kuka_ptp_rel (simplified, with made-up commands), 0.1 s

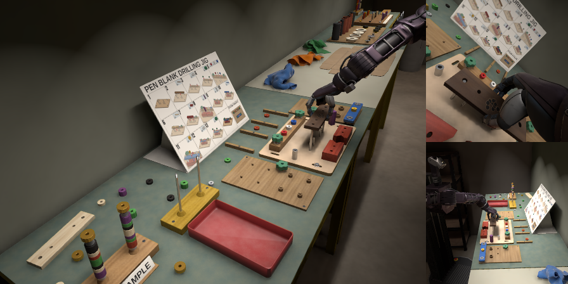R joints 113 30 -118 116 62 -55 82, 499 -22 101, 0 0 -100, 96 29 0, 41, tips 13 13 105, 20 66 105, 5 67 105, -8 35 48, -18 34 43. Torso joints 629. Base. Camera -35 866 588, 67 -54 -51, -65 -76 -5

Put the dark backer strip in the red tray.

PTP_REL {A1 1.62, A2 0.76, A3 -0.20, A4 0.28, A5 1.88, A6 0.66, A7 -1.65}
GRIP(26.6)
